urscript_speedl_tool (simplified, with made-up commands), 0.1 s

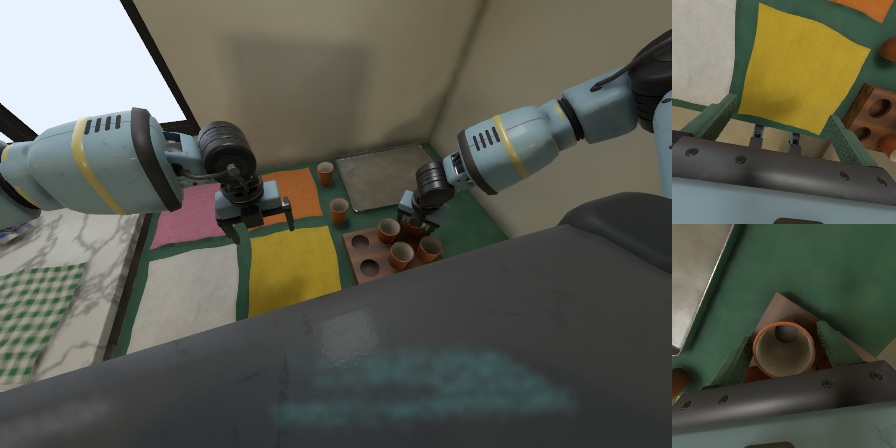R 231 537 383, 11 98 19, 87 0 -50, 78. L -161 417 278, 0 100 0, 96 0 29, 110. Base. Camera 606, 0 81 58, 100 0 0

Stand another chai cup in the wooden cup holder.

right: speedl(in_tool([0.005, -0.002, -0.032, 0.00, 0.00, 0.00]), a=5)
right: rq_move(73)
left: speedl(in_tool([0.000, 0.000, 0.000, 0.00, 0.00, 0.00]), a=5)
left: rq_move(0)
set_base([0.000, 0.000, 0.00])
